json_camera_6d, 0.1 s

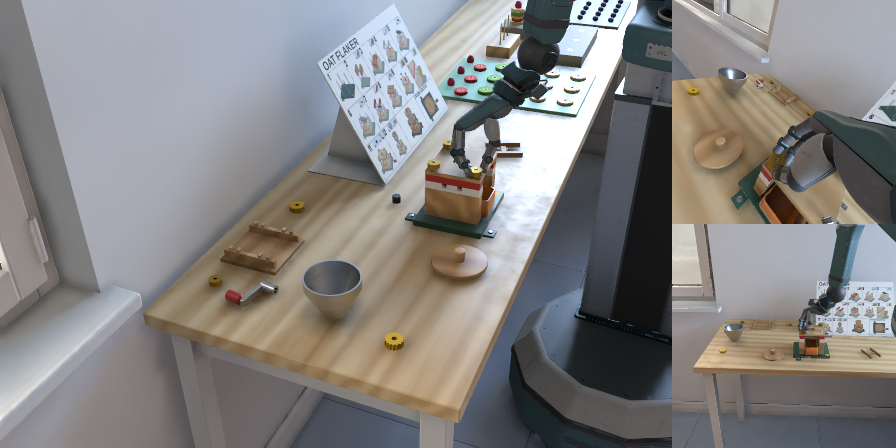R 265 -107 1458, 3 98 22, -99 1 10, 11, tips 9 33 123, 24 61 126, 3 56 123. Base. Camera 849, -5 -84 -54
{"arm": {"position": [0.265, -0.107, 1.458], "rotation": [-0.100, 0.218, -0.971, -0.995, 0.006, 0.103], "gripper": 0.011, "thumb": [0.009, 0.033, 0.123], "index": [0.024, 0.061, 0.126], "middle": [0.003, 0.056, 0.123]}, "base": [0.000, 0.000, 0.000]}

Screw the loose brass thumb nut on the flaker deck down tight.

{"arm": {"position": [0.264, -0.108, 1.459], "rotation": [-0.107, 0.214, -0.971, -0.994, 0.002, 0.110], "gripper": 0.000, "thumb": [0.030, 0.072, 0.102], "index": [0.020, 0.030, 0.109], "middle": [0.004, 0.048, 0.120]}, "base": [0.000, 0.000, 0.001]}
